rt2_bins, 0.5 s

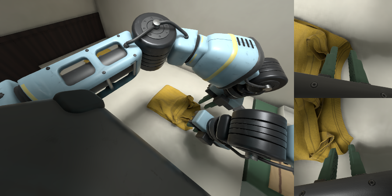R 423 -11 52, 27 31 -91, 0 -95 -32, 22. L 558 -9 51, 1 31 -95, -2 -95 -31, 22. Base. Head 38 53. Camera 202 46 425, 48 37 -80, 61 -79 0

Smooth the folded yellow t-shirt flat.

0 129 124 150 96 132 129 205 128 124 150 96 131 130 204 128 128 128 128 128
